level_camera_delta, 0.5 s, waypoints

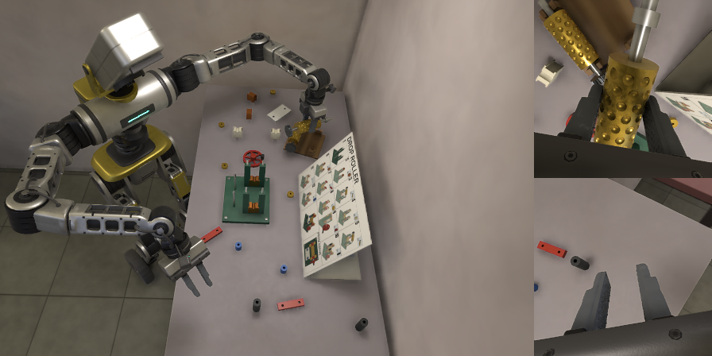R -111 931 336, 42 80 -44, -72 0 -69, 29. L 214 980 977, 0 100 0, 41 0 -91, 42. Base. Camera 1166, 5 80 59, 100 -6 0

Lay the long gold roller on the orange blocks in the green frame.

R499500500500500500500 L439467429499579500490 B500500500
